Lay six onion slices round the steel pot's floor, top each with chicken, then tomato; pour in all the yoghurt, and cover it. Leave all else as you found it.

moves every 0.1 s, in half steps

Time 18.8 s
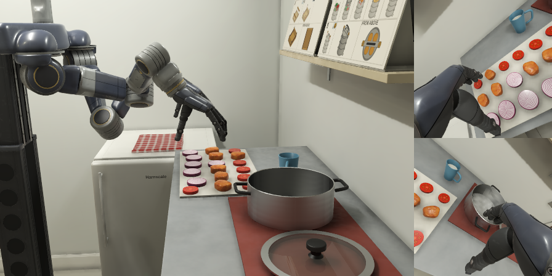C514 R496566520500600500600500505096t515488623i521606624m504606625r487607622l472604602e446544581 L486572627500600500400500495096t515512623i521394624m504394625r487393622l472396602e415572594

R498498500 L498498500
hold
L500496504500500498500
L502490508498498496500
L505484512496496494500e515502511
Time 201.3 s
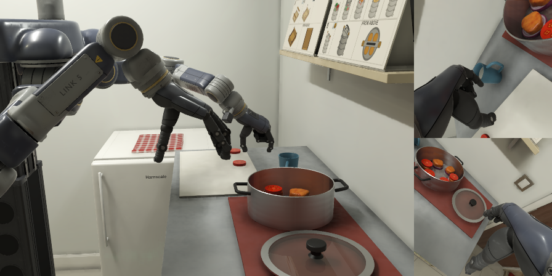C514 R494552432500600500597500522096t515488623i521606624m504606625r487607622l472604602e418546387 L539591572503594534401500510040t515491624i515416625m506456574r490460566l479461559e468531620

L471528602500514500500e413508564
L471526602500514500500e411504556
L470526602500512500500e409500549
L470526602500512500500e411498539
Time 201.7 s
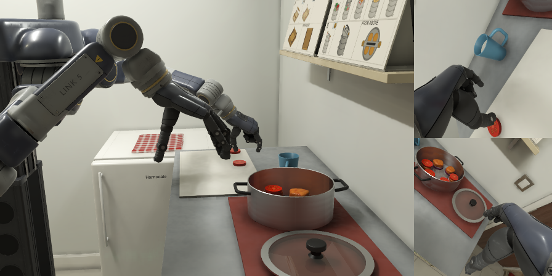C514 R494552432500600500597500522096t515488623i521606624m504606625r487607622l472604602e418546387 L533597594507594534402500520040t515491624i515416625m506456574r490460566l479461559e448532633

L472526600500514500500e418494530
L473524596500512500500e428488523
L477518579500510500500e449486514
L484512556500508500500e469488507
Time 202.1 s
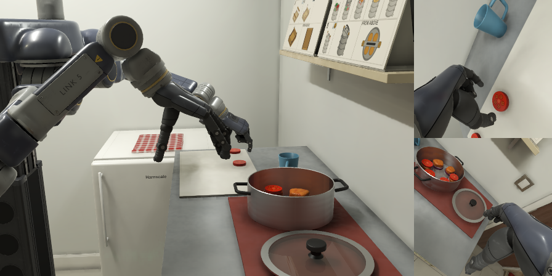C514 R494552433500600500597500522096t515488623i521606624m504606625r487607622l472604602e418546387 L528602613510594533404500529040t515491624i515416625m506456574r490460566l479461559e432530638

L491506529e483494504
Le496498501
hold
hold
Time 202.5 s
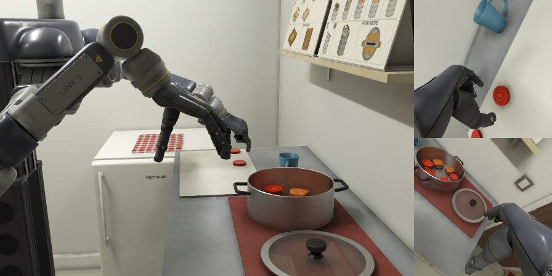C514 R494552432500600500597500522096t515488623i521606624m504606625r487607622l472604602e418545387 L527602615510594533405500530040t515491624i515416625m506456574r490460566l479461559e429529638

hold
hold
L499500498
hold
L499498498
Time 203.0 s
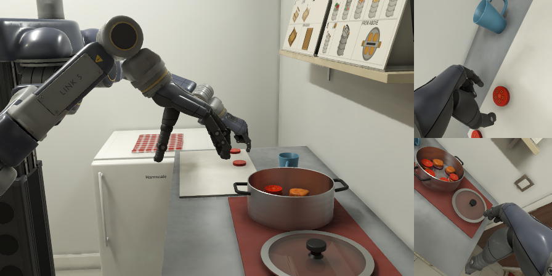C514 R494552432500600500597500522096t515488623i521606624m504606625r487607622l472604602e418545387 L527602615510594533405500530040t515491624i515416625m506456574r490460566l479461559e430529638

hold
hold
hold
L503518497
L507536496t500494500i500505500
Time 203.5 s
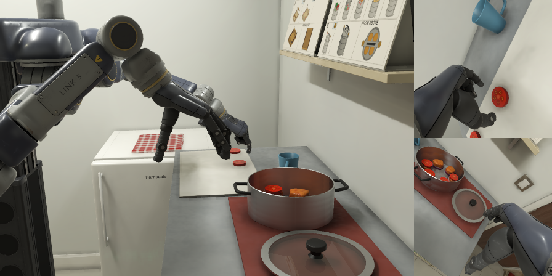C514 R494552432500600500597500522096t515488623i521606624m504606625r487607622l472604602e418545387 L528605614510594533405500530040t515491624i515416625m506456574r490460566l479461559e430530638

L505544495
L502542499t500494500i500505500
L501532498t500496500i500505500
L498522499t500497500i500505500e505514497
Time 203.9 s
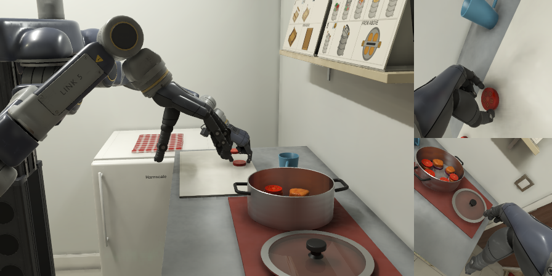C514 R494552432500600500597500522096t515488623i521606624m504606625r487607622l472604602e418545387 L529613614510594533405500530030t514484624i515423625m506456574r490460566l479461559e432537637

Lt500497500i500505500e502506499
Lt501499500i500501500
Lt501496500i501504500m500500498r500500498l500500499
L498502501m500500497r500500497l500500498
Lt501495500i501505500m500500497l500500497
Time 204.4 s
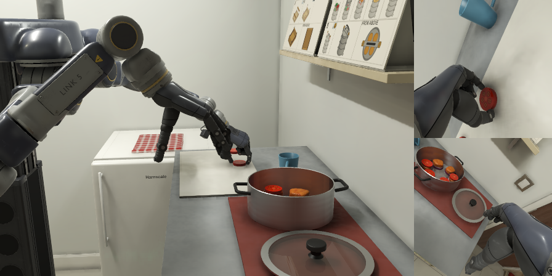C514 R494552432500600500597500522096t515488623i521606624m504606625r487607622l472604602e418545387 L529614614510594533405500530030t514485624i515424625m506456572r490460564l479461558e432538637

Lm500500497r500500497
Lm500500497r500499498l500499498
Li500504499r500499498
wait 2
L500492500
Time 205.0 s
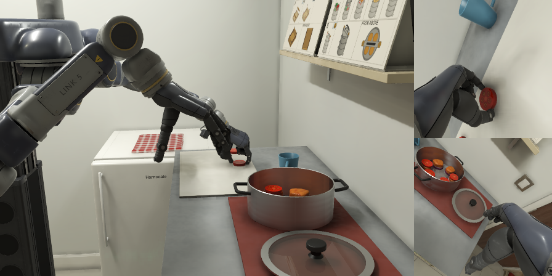C514 R494552432500600500597500522096t515488623i521606624m504606625r487607622l472604602e418545387 L529614614510594533405500530029t515484624i515425625m506456568r490459561l478460555e432538637

L500480500
L500458494
L500438484e507458504
L508438453501502498500e525462498
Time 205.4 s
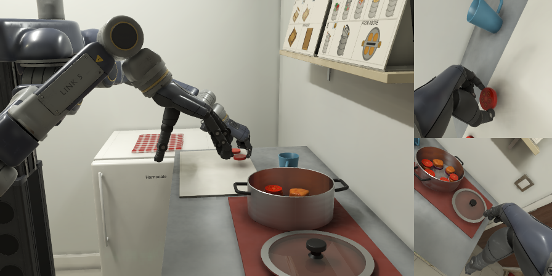C514 R494552433500600500597500522096t515488623i521606624m504606625r487607622l472604602e418546387 L529606613510594533405500530028t515484624i515425625m506456568r490459561l478460555e432533637

L517450420500506500500
L523462403500508500500
L524468399500508500500
L522470398500506500500e569494474
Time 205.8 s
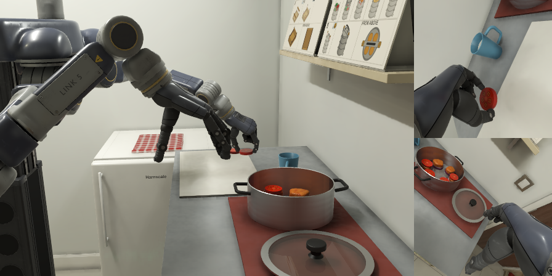C514 R494552432500600500597500522096t515488623i521606624m504606625r487607622l472604602e418545387 L534597593512594532406500535028t515484624i515425625m506456568r490459561l478460555e444530634

L521470396500506500500e572492469
L521470396500508500500e574494461
L522470398500508500500e574494455
L524470399498508499500e574492447
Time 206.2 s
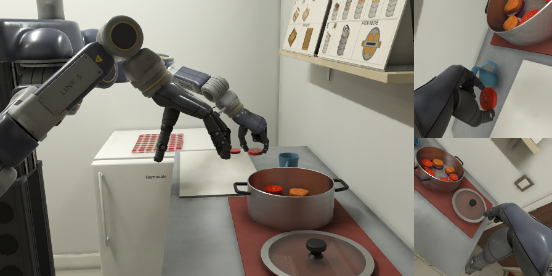C514 R494552432500600500597500522096t515488623i521606624m504606625r487607622l472604602e418545387 L539591574513594532408500539028t515484624i515425625m506456568r490459561l478460555e460529626

L527474397498508499500e570492444
L530480400501508498500e571494434
L536486400501508498500e566500430
L542492401500510500500e561500425
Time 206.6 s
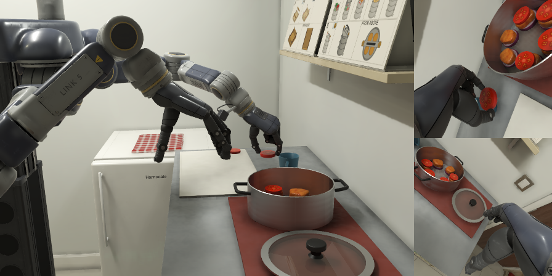C514 R494552432500600500597500522096t515488623i521606624m504606625r487607622l472604602e418545387 L546586551515594531410500544028t515484624i515425625m506456568r490459561l478460555e475527612

L545500404500510500500e556504418
L549500407501510498500e549510416
L548502411499510498500e540510417
L539502430498510499500t499496500e528508433
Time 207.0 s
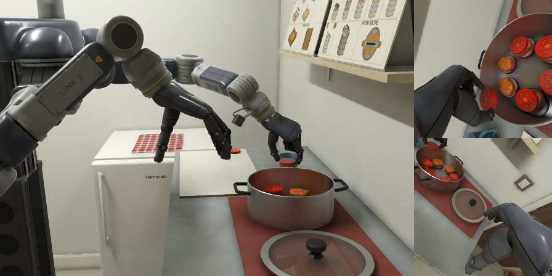C514 R494552432500600500597500522096t515488623i521606624m504606625r487607622l472604602e418545387 L557586530517594530414500551028t515484624i515425625m506456568r490459561l478460555e487528594

L525502451e520504447
L512500476
L503498497499502498500
hold
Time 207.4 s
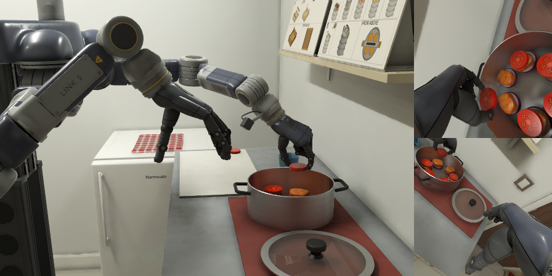C514 R494552432500600500597500522096t515488623i521606624m504606625r487607622l472604602e418546387 L562587520518594529416500554028t514484625i515425625m506456568r490459561l478460555e489529587

hold
hold
hold
L498500501
